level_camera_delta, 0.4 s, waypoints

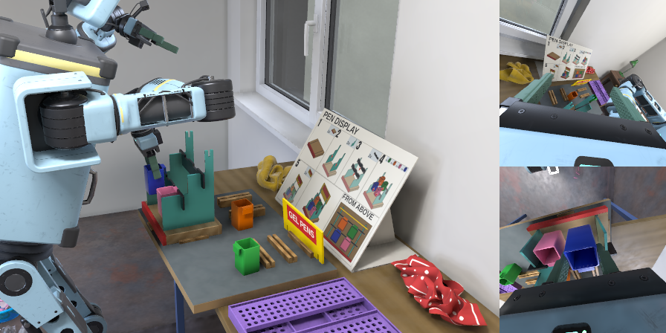R -269 621 1480, 19 98 8, -40 1 92, 48. L -246 299 1695, 87 31 -37, -23 -40 -89, 110. Base. Camera 804, 0 38 93, 100 -1 0

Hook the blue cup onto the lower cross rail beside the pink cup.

R500508500501500500494 L500500500 B500500500
